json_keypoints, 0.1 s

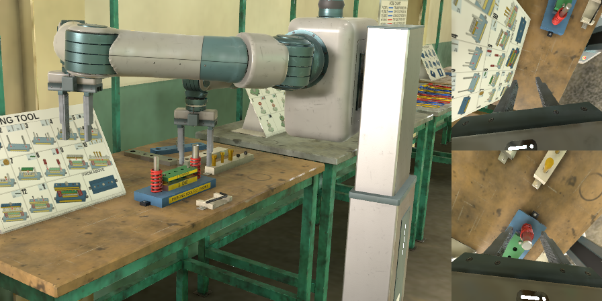R 493 -87 84, 0 0 -100, -96 -29 0, 76. L 614 323 229, 0 0 -100, -96 -28 0, 49. Base. Camera -403 1490 579, 43 -87 -24, -89 -45 3
{"right": {"points": [493.2, -87.4, 204.0, 539.0, -73.5, 83.9, 446.6, -101.3, 84.2]}, "left": {"points": [614.3, 322.9, 349.0, 581.1, 313.4, 229.0, 647.3, 333.1, 229.0]}, "base": [0.0, 0.0, 0.000]}

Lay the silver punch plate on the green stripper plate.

{"right": {"points": [495.7, -90.7, 220.0, 541.3, -76.4, 99.8, 449.2, -105.1, 100.2]}, "left": {"points": [614.2, 322.7, 349.1, 581.0, 313.4, 229.1, 647.2, 333.0, 229.1]}}
